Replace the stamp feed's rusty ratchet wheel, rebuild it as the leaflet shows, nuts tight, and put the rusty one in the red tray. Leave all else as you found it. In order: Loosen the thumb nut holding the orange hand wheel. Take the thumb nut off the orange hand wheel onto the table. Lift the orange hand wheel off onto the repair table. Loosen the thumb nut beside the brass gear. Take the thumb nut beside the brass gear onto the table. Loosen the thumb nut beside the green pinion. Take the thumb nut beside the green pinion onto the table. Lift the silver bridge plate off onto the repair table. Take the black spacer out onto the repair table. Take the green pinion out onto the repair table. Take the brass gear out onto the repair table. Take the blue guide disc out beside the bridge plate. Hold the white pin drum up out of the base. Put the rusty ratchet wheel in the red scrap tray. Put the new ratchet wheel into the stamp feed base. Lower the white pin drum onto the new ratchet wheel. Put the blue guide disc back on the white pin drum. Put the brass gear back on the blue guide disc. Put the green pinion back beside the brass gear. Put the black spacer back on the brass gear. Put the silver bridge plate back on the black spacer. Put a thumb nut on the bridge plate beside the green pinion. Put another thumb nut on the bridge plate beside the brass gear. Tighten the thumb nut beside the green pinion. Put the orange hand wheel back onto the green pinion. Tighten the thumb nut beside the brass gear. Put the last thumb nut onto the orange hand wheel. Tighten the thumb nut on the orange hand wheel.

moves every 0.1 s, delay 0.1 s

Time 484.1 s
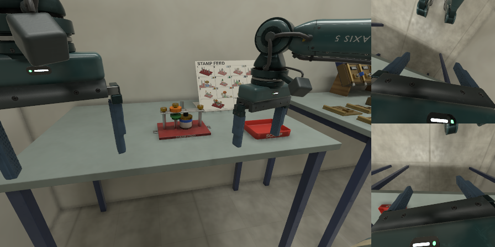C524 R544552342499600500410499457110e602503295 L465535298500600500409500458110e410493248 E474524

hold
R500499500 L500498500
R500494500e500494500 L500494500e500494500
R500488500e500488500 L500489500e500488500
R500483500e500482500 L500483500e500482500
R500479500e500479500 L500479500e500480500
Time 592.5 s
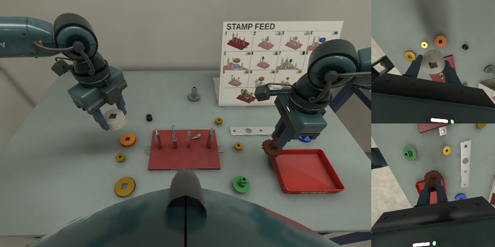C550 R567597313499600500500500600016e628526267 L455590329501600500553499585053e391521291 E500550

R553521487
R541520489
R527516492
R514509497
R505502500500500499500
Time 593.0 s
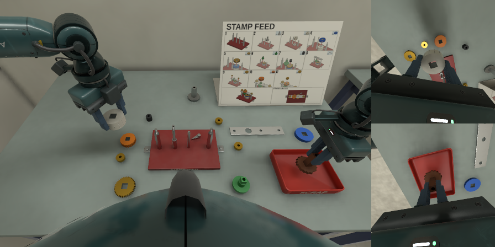C550 R588607307499600500500500600016e635535250 L455590329500600500553499585053e391521291 E500550

hold
R499499500
hold
hold
R499507500
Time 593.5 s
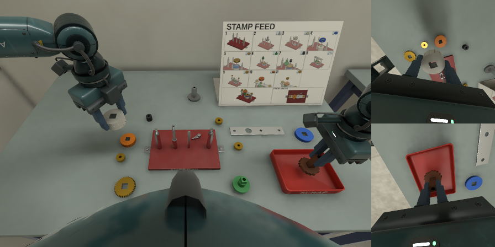C550 R589607307499600500500500600016e634534250 L455590329500600500553500585053e391521291 E500550

R499514499
R499519499
R499519500
R500515500
R500510499500500500510e500505502
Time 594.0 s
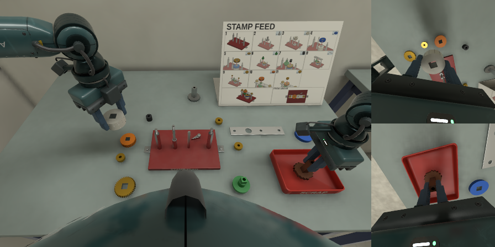C550 R588616307499600500500500600016e634535253 L455590329500600500553500585053e391521291 E500550

hold
R500501499
R500500500
R500498500
R500486500
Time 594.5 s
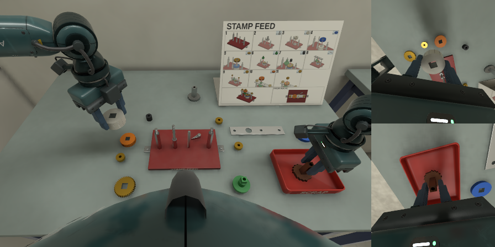C550 R588617307499600500500500600026e634536253 L455589329500600500553499585053e391521291 E500550

R499473502
R492467510501504501500
R482469520503508501500
R469477535505514502500
R459487546507519504503
